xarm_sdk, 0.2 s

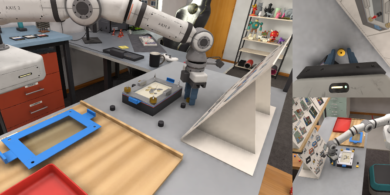R 694 427 14, 0 0 -100, 69 -72 0, 38. Base. Camera 881 -238 369, -44 77 -47, 85 52 6
arm.set_servo_cartesian([693.5, 427.0, 13.8, -179.8, -0.1, 43.7])
arm.set_gripper_position(294)
base.move(0.0, 0.0, 0.0)

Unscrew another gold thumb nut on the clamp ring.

arm.set_servo_cartesian([693.8, 427.1, 23.4, -179.8, -0.1, 38.2])
base.move(0.1, 0.0, 0.0)
